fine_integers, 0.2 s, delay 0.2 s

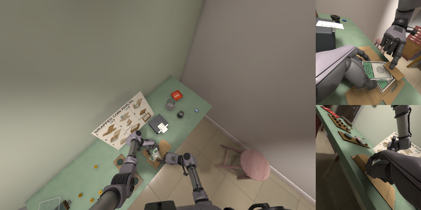R 159 -60 876, 8 33 -94, 21 92 34, 0, tips 33 78 94, 26 110 122, 5 40 64, -11 38 58, -27 36 55. L 227 25 876, -69 -29 -66, -46 88 9, 39, tips 15 -10 124, 24 -83 126, 5 -43 73, -11 -40 65, -27 -38 59. Base. Camera 219 -6 1834, 40 -4 -91, -9 -100 0
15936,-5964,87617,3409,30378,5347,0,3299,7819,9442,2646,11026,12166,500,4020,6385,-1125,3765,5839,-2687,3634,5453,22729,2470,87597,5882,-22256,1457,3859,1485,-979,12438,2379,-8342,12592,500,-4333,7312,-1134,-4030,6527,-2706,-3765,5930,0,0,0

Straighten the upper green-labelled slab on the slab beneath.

15923,-5960,87588,3405,30382,5320,0,3312,7758,9485,2645,10920,12160,500,4022,6376,-1106,3769,5830,-2660,3642,5485,22577,2671,87858,6275,-22164,1629,2193,1556,-2233,12340,2274,-7178,12467,500,-4332,6859,-1138,-4031,6063,-2706,-3765,5630,5,2,0
